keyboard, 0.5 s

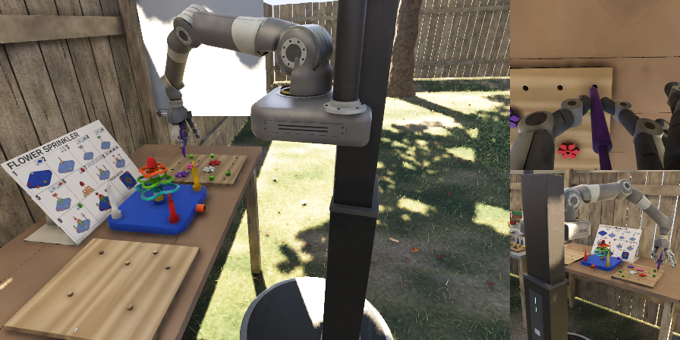R -364 486 1348, 0 100 0, 25 0 97, 10, tips 0 -17 175, 30 103 172, 0 16 178, -30 104 172. Base. Camera 559, -2 43 90, 100 5 0

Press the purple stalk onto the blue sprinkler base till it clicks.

> a21 r53 s92 e4 x10 index 0 -5 2 ring 0 -2 1
